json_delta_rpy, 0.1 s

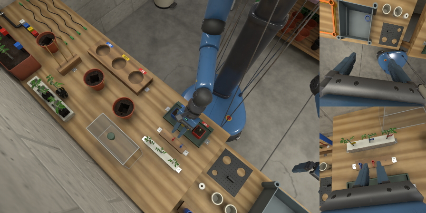R 552 -147 890, 57 -15 -81, -26 -97 0, 24. L 530 353 1033, 2 -1 -100, -27 -96 0, 94. Base. Camera 801 -111 1790, -34 -17 -93, -46 89 0

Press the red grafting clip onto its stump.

{"right": {"position": {"x": 3.2, "y": -0.9, "z": -6.1}}}
